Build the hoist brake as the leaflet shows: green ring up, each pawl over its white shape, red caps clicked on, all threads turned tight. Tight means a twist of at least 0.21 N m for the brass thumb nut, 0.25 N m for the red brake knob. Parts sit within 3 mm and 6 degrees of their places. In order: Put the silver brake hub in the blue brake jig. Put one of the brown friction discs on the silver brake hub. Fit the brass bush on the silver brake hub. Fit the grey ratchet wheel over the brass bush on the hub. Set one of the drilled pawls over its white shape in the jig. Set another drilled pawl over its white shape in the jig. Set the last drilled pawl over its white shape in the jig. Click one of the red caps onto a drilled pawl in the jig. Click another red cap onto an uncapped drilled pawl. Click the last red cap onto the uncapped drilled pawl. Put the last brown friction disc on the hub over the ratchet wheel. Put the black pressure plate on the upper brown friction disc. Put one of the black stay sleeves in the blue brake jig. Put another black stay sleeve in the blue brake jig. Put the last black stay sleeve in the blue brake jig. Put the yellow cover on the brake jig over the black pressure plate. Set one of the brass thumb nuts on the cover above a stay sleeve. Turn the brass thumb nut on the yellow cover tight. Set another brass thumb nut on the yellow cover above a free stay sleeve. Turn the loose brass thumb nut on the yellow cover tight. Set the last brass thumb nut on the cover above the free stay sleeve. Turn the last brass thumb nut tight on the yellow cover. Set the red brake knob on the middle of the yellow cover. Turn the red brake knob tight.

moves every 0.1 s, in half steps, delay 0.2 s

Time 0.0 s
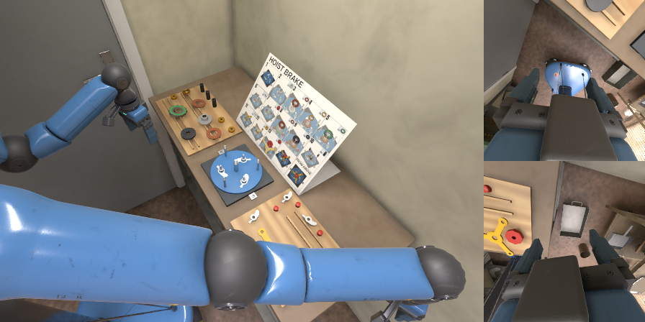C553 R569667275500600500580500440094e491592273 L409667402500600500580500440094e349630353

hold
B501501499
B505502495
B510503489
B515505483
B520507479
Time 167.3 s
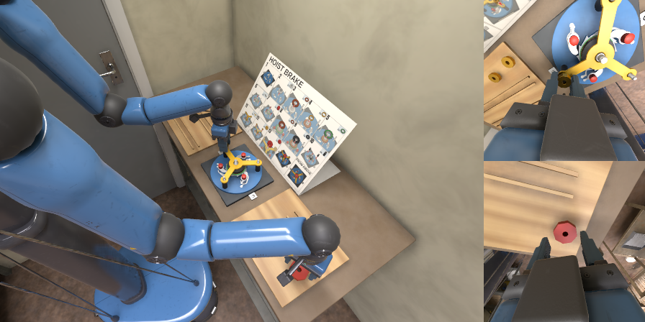C553 R532684297500600500580500441061e453631298 L478679398500600500479500402027e399630393

L500500500500500500510
L500500500500500500507
hold
hold
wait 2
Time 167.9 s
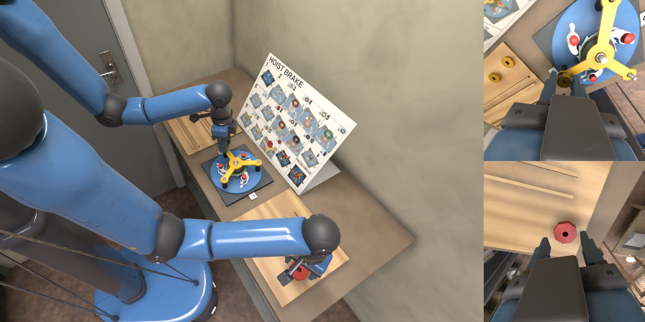C553 R533684297500600500580500441061e453631298 L478679398500600500479500402037e399630393

hold
hold
L498484500
L502472502502500502500
L520480505508500504500
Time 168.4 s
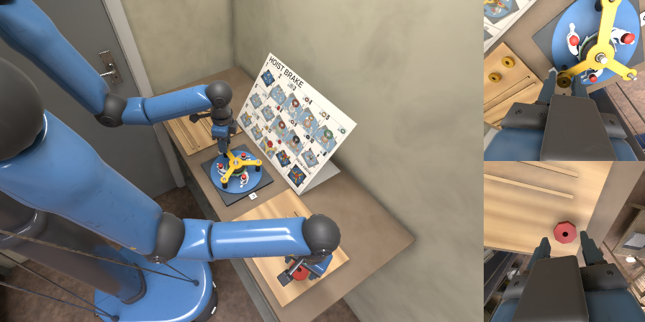C553 R533684297500600500580500441061e453631298 L478679398500600500479500402034e399630393

L528498506514500505500
L491508511508500496500
L445512517497500484500
L446512533487500487500
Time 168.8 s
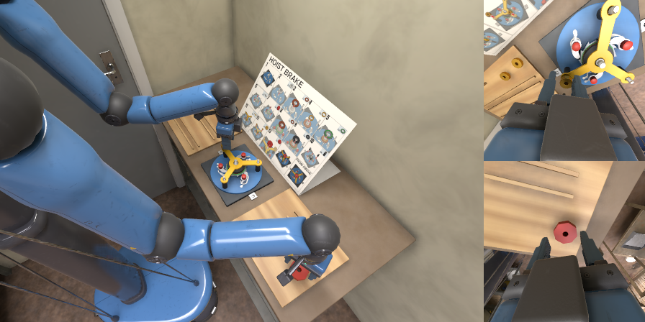C553 R533684297500600500580500441061e453631298 L482676399499600506479506402034e404629392

L474514542482500495500
L514514533484500507500
L543512518491500519500
L556510495503502522500
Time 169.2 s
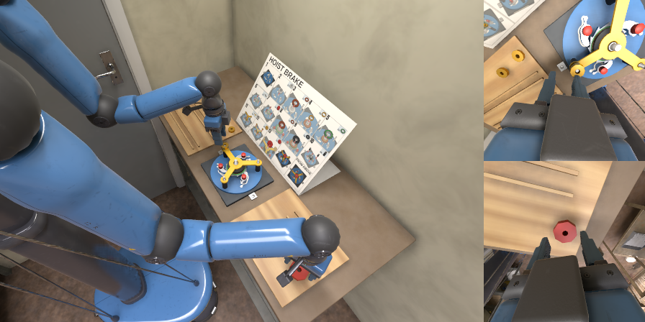C553 R532683297500600500580500441061e453631298 L475677405507600495479497402034e393632394

L553510477515500517500
L526508464520500505500
L494508462520500491500
L453508483511500481500
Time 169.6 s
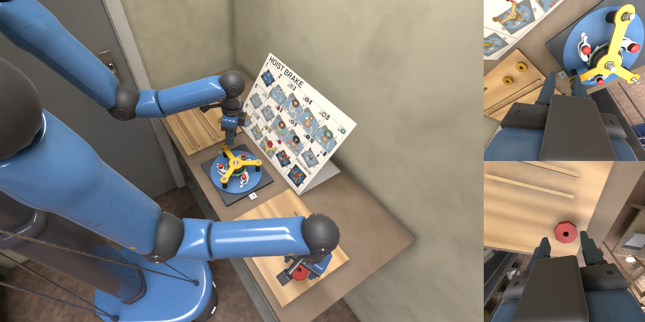C553 R532684297500600500580500441061e453631298 L484677403493600499479498402034e409627396

L424510506499500480500
L442514529489500487500
L476514541482500497500
L514514533482500509500
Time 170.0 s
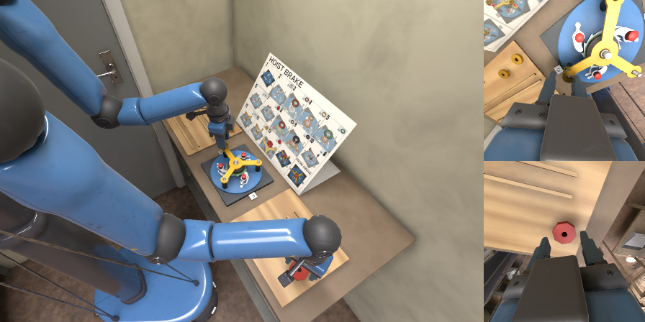C553 R533684297500600500580501441061e453631298 L476676401506600503479504402033e396631393

L541512516491500519500
L556510495503500520500
L555510477515500517500
L528508462520500505500
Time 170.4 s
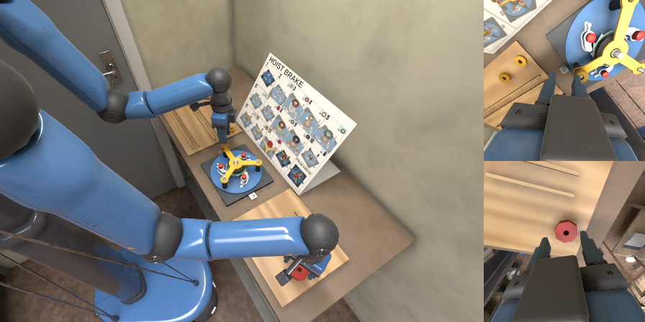C553 R532683297500600500581500441061e453631298 L479677406499600493479493402034e401630396

L494508460520500491500
L453508483511498483500
L424510508501498480500
L440514532489500485500
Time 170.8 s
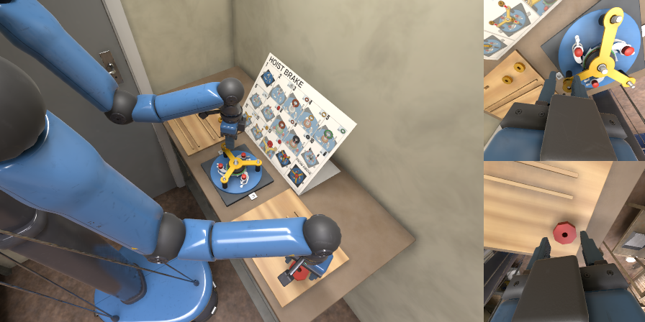C553 R533684297500600500580501441061e453631298 L483676400498600505479505402033e407628393

L476516541482500495500
L516514533482500509500
L543512516491502521500
L556510495503502522500
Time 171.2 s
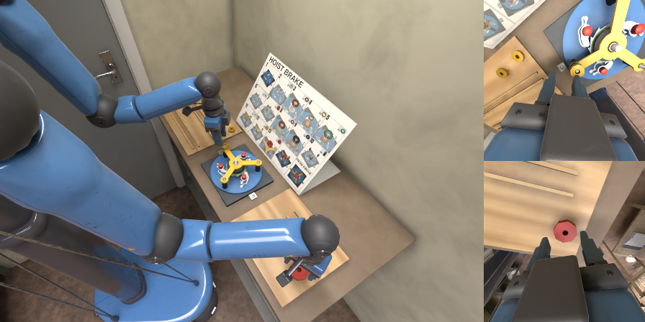C553 R532683297500600500580500441061e453631298 L475677405507600495480497402034e393632394

L553510475515500517500
L526508462520500505500
L494508462520498491500
L453508483511498481500
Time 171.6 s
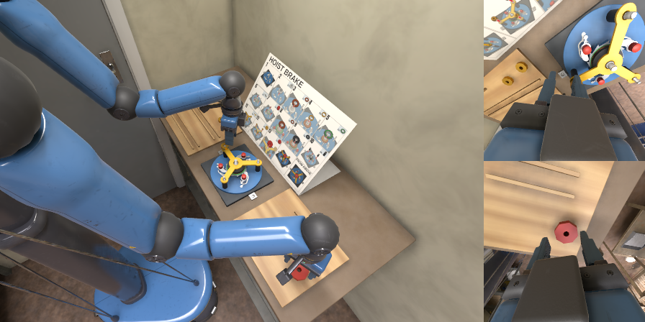C553 R532684298500600500580500441061e453631298 L484677403493600499479498402033e409627396

L426510508501500480500
L442514531489500487500
L476516541482500495500
L514514533484500509500
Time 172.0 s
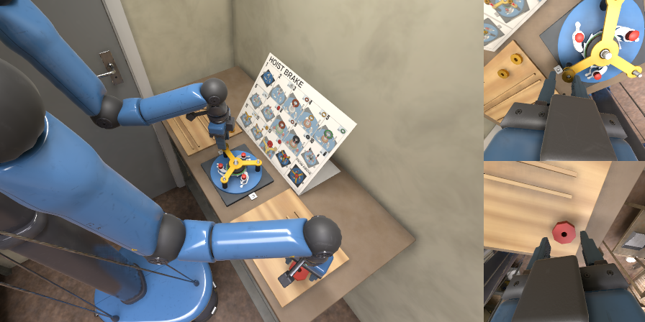C553 R533684297500600500580501441061e453631298 L476677401506600503479505402034e396631393

L541512518491500521500
L556512495503500522500
L551510477513500517500
L522510467520500505500
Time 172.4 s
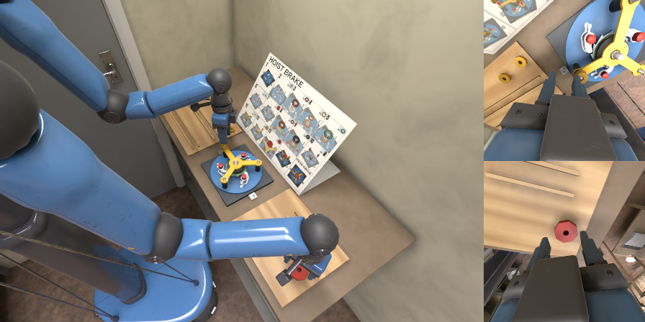C553 R532683297500600500580500441061e453631298 L480677406499600493480493402034e401630396

L494508464520500493500
L453508483511500483500
R500498500 L426510508501500480500
L442514529489500485500
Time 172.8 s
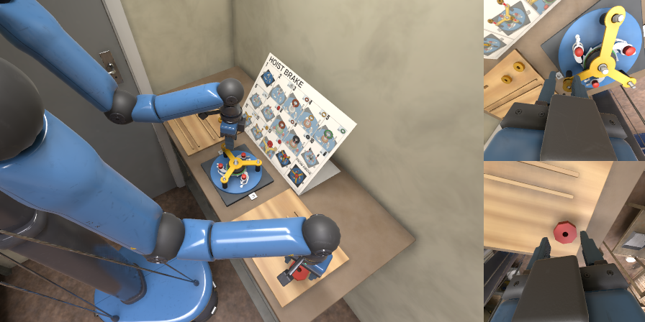C553 R533684297500600500580500441061e453631298 L483677400498600505479505402033e407628393

L472516542482500493500
L488514531
L495512514496500502500
hold
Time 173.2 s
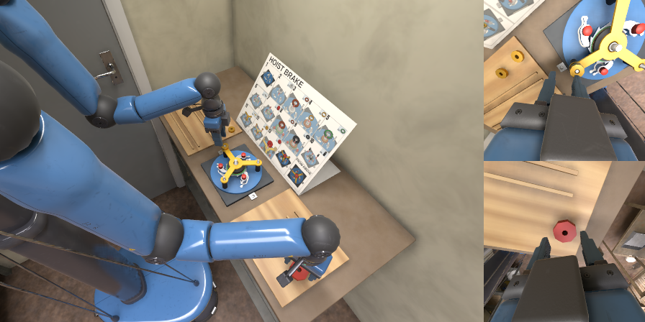C553 R532683297500600500580500441061e453631298 L474677405508600496479498402034e392632394

hold
L521510509499500512500
L545510509497500520500
L560512497505500520500
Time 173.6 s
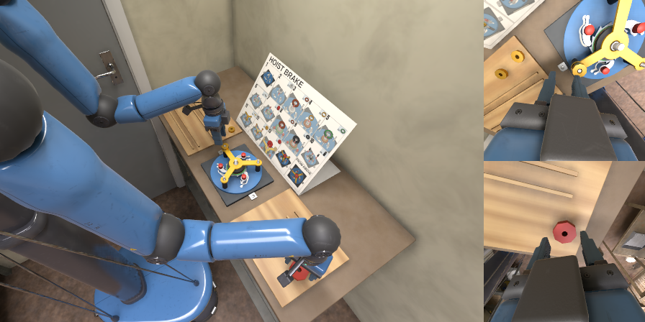C553 R532684297500600500580500441061e453631298 L474678405507600494479496402034e392632395

L555510477513500517500
L530510464520500507500
L496508460522500493500
L453510481511500481500
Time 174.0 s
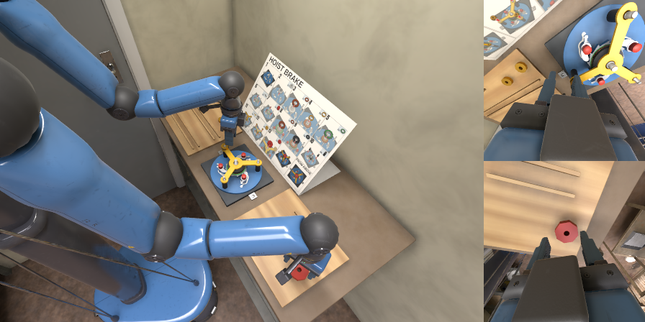C553 R532683298500600500580500441061e453631298 L484677404493600499479497402034e409627396

L426510508499498478500
L440514532489498485500
L472514542482500495500
L501504522486500505500
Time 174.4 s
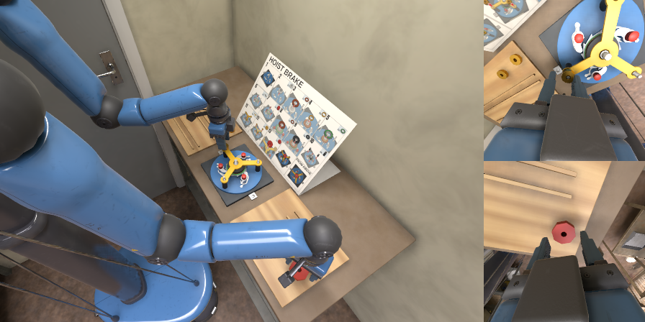C553 R533684297500600500580501441061e453631298 L476677401506600503480505402034e396631393

L516494493497500512500
L522492469505500510500
L518494457510500505500
L506508470
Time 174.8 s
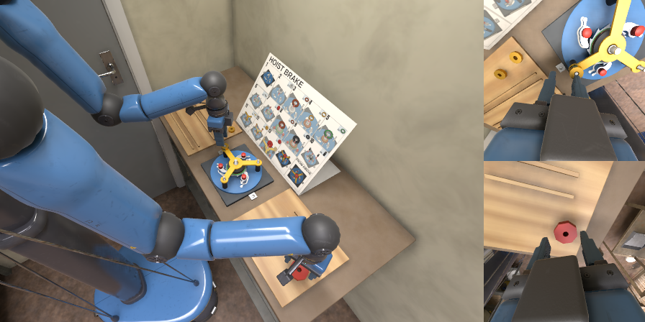C553 R533684298500600500580500441061e453631298 L476677403502600496480496402034e396631395

L499520490
L498518500
hold
hold
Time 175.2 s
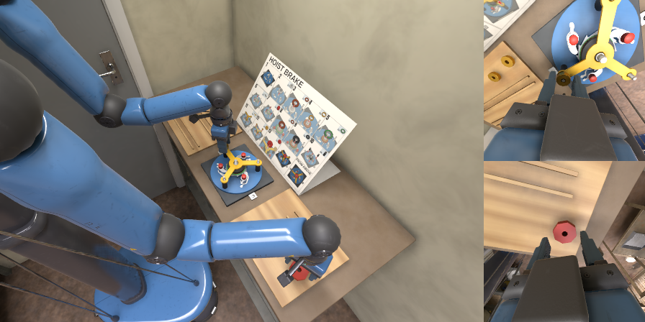C553 R532684297500600500580500441061e453631298 L478679398500600500480500402034e399630393

hold
hold
hold
hold
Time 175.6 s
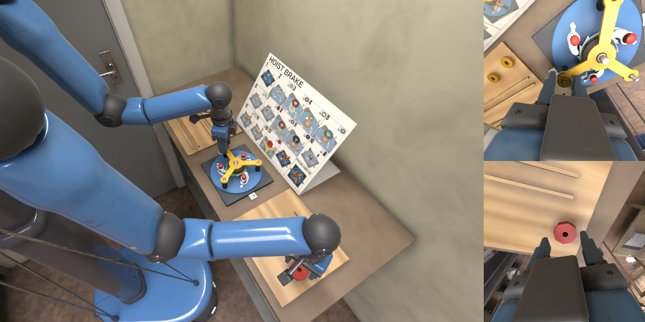C553 R533684297500600500580500441061e453631298 L478680398501600500480500402034e399631393

hold
L500500500
hold
hold
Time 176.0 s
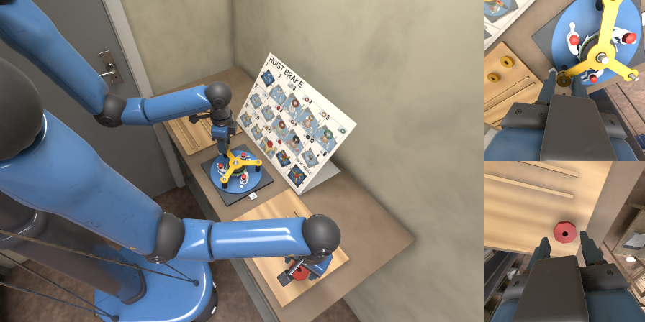C553 R532684297500600500580500441061e453631298 L478680398501600500480500402034e399631393

L500500500500500502479
hold
hold
hold
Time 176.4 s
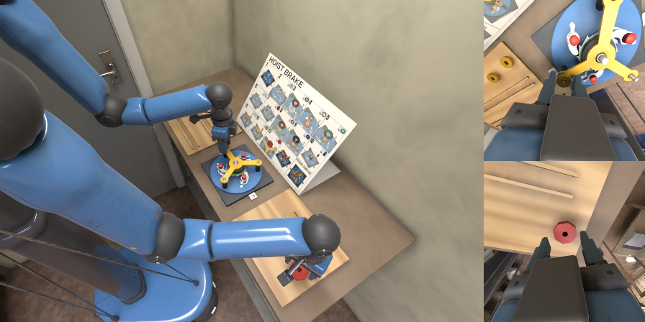C553 R533684297500600500580500441061e453631298 L478680398500600500480500402034e399630393

hold
hold
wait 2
L498498498500518500500
L498498498500534500500
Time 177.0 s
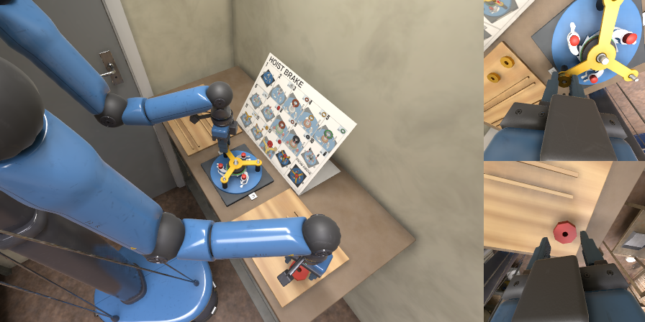C553 R533684297500600500580500441061e453631298 L478680398500600500480500402025e399630393

L498498498500538500500
L498498498500536500500
L498498498500522500500
hold
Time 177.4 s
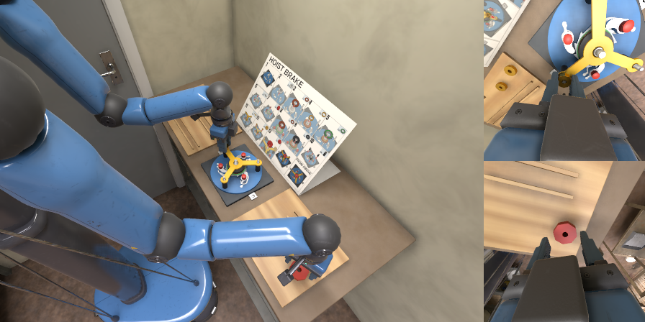C553 R533684297500600500580500441061e453631298 L478680398500600500461500408025e399630393

hold
L498498498500516500500
L498498498500532500500
L498498498500536500500
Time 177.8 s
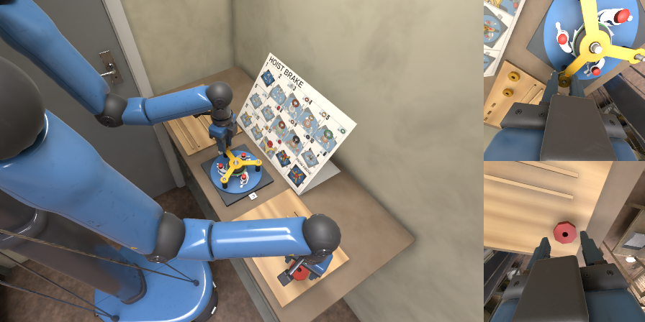C553 R533684297500600500580500441061e453631298 L478680398500600500452500412025e399630393

L498498498500534500500
L498498498500520500500
hold
hold
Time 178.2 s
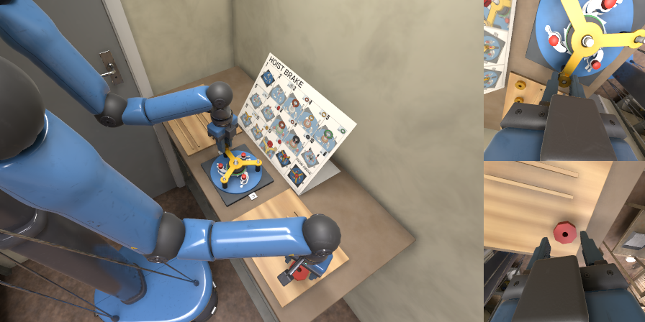C553 R533684297500600500580500441061e453631298 L478680398500600500432500427025e399630393

L498498498500546500500
L498498498500590500500
L498498498500602500500
L498498498500604500500
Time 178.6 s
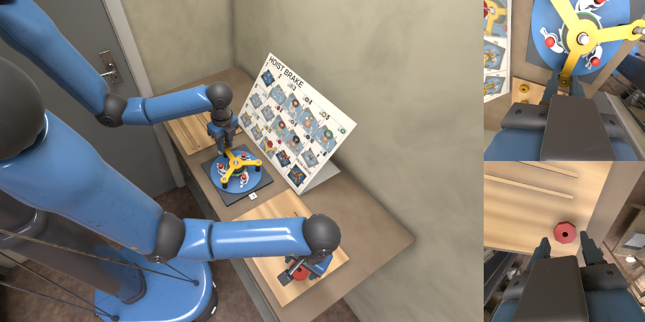C553 R533684297500600500580500441061e453631298 L478680398500600500420500440025e399630393

L498498498500604500500
L498498498500600500500
L498498498500576500500
L498498500500484500500
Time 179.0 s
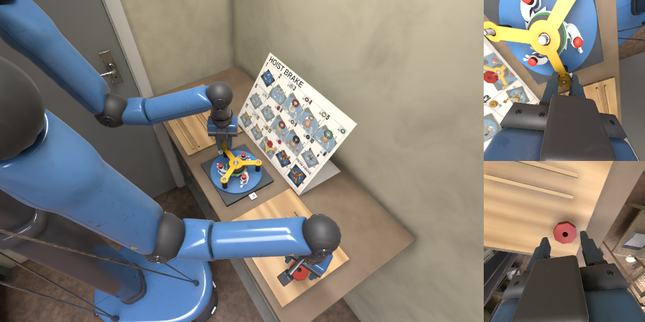C553 R533684297500600500580500441061e453631298 L478680398500600500401500514025e399630393

hold
hold
hold
hold
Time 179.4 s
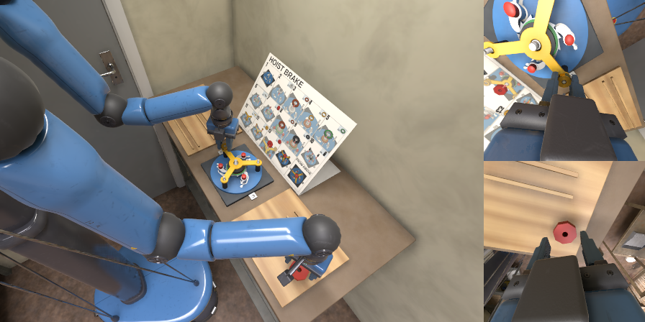C553 R533684297500600500580500441061e453631298 L478680398500600500403500525025e399630393

L498498498500512500500
L498498498500526500500
L498498500500532500500
L498498500500530500500
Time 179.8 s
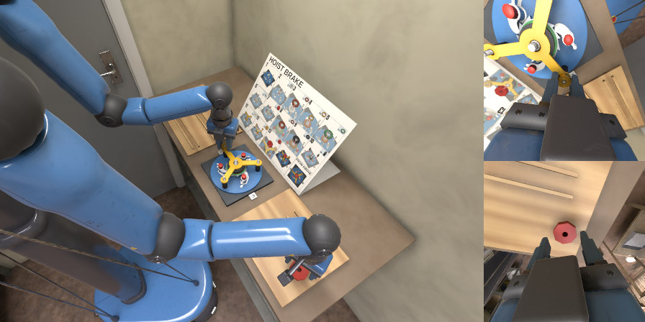C553 R533684297500600500580500441061e453631298 L478680398500600500405500531025e399630393

L498498500500520500500
hold
hold
L498498500500502500510
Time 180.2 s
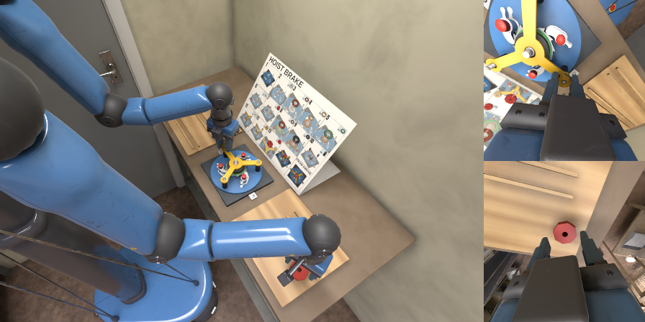C553 R533684297500600500580500441061e453631298 L478680398500600500411500547025e399630393

L498498500500502500509
hold
hold
L500500500
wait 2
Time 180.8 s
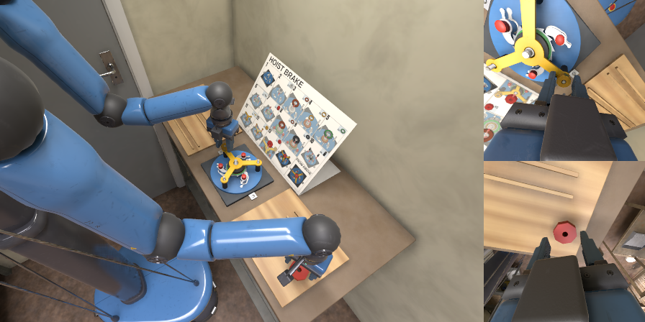C553 R533684297500600500580500441061e453631298 L478680398500600500412500547034e399630393

hold
hold
L500482500500500500504
L500466502500498500500
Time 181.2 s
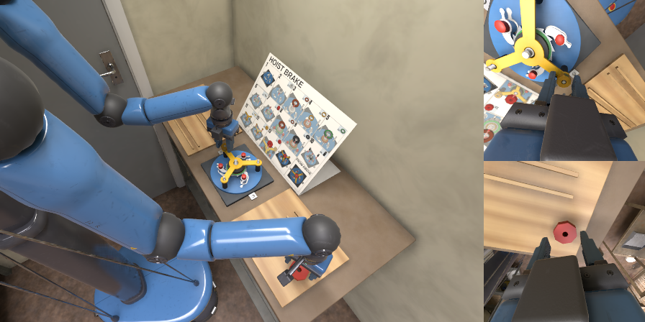C553 R533684297500600500580500441061e453631298 L478680398500600500412500547034e399630393

L501468518500488500500
L504480540500472500500
L508490566500452500500
L511496584500438500500
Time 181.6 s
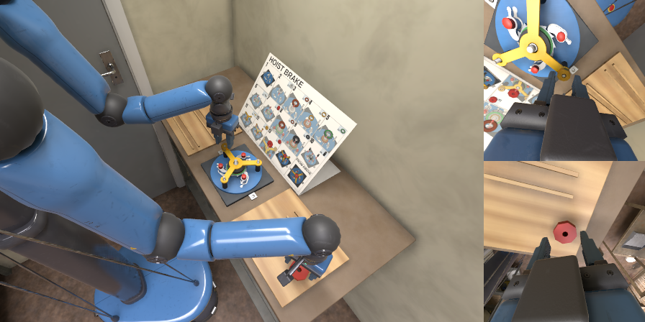C553 R533684297500600500580500441061e453631298 L478675400500600500410500544038e400630393

L511500590500430500500
L511502586500426500500
L510506574500430500500
L508514562500436500500
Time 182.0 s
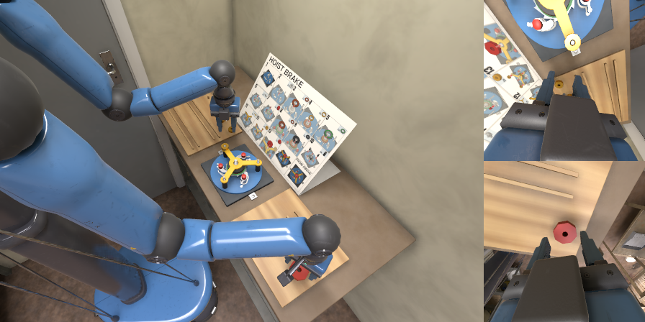C553 R533684297500600500580500441061e453631298 L480674417500600500400500501038e404629398

L504534542502450500500
L503550524502464500500
L501544510500478500500
L500528502500490500500
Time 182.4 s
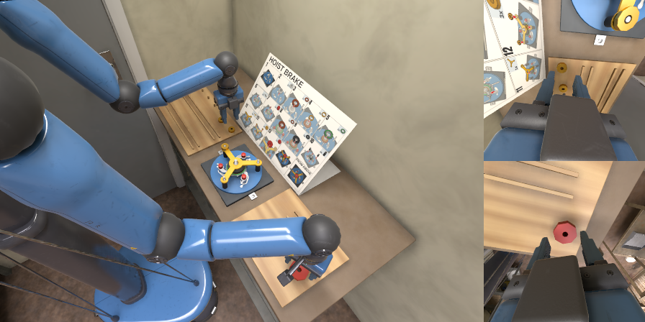C553 R533684297500600500580500441061e453631298 L482678430500600500411500454038e407627404

L500514500
hold
hold
hold
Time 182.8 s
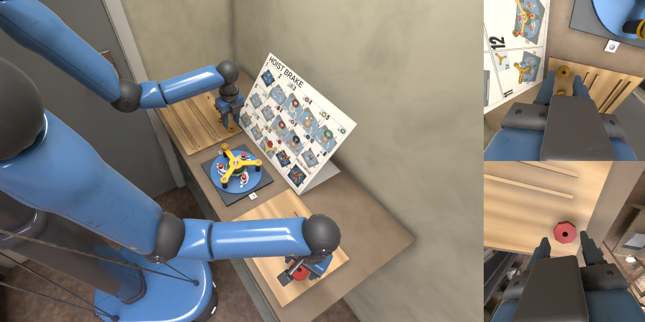C553 R533684297500600500580500441061e453631298 L483685432500600500417499445038e408626404

hold
L500502500500480500500
L500506500500460500500
L500506500500450500500
L500508498500446500500
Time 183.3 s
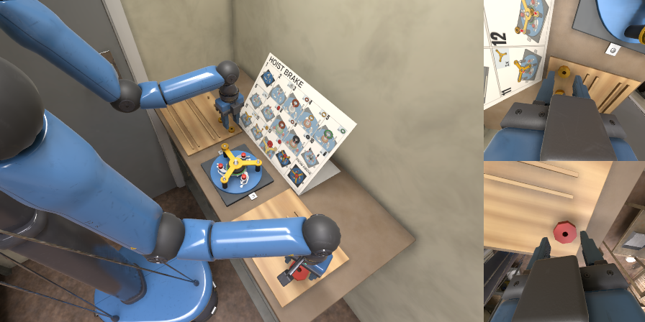C553 R533684297500600500580500441061e453631298 L483685432500600500423500436038e408626404

L500510498500444500500
L500512500500446500500
L500520500500454500500
L500526500500466500500
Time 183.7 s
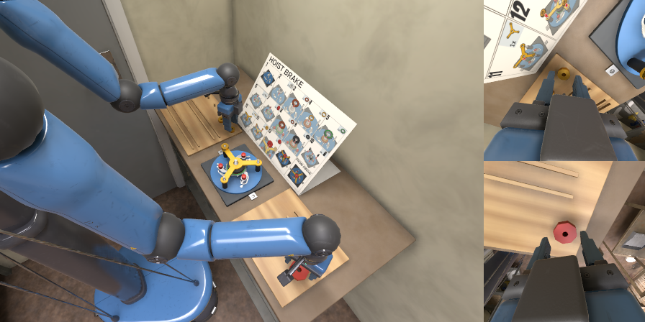C553 R533684297500600500580500441061e453631298 L483688431500600500455500411038e408626404

L500526500502482500500
L500520500
L498510500
L498502500500500498500
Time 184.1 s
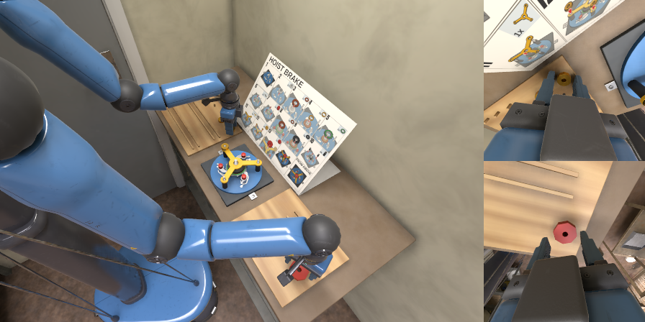C553 R533684297500600500580500441061e453631298 L483693431500600500475500403038e408626404

hold
hold
hold
hold
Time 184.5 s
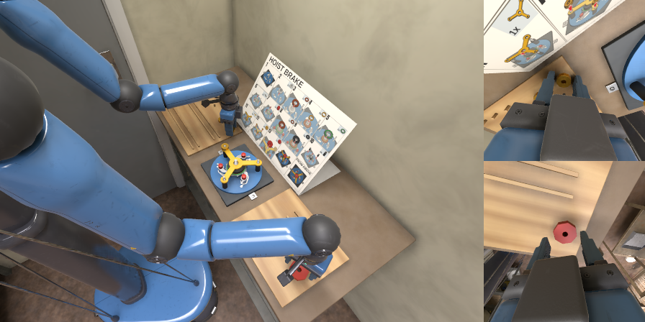C553 R533684297500600500580500441061e453631298 L482694432500600500475500403038e408626404

L502500502
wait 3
L500498500500500500479
hold
L500500500
hold
hold
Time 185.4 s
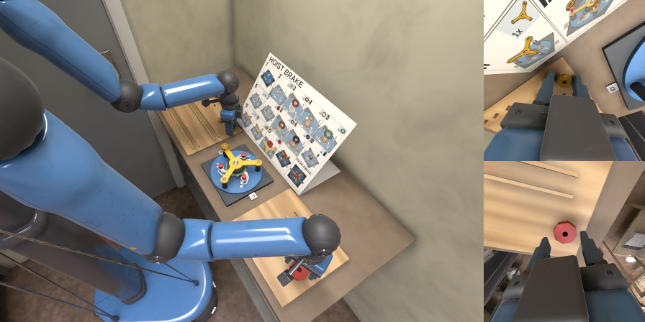C553 R533684297500600500580500441061e453631298 L483694432500600500475500403038e408626404

hold
hold
hold
L498480500
L500458498
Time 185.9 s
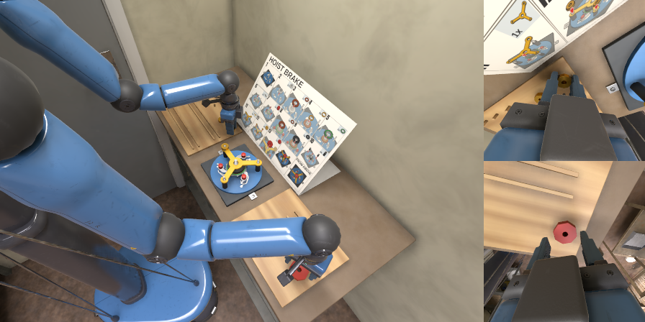C553 R533684297500600500580500441061e453631298 L483694432500600500475500403027e408626404

L500428494
L497408484500498502500
L496422464498496502500
L497450440498496500500
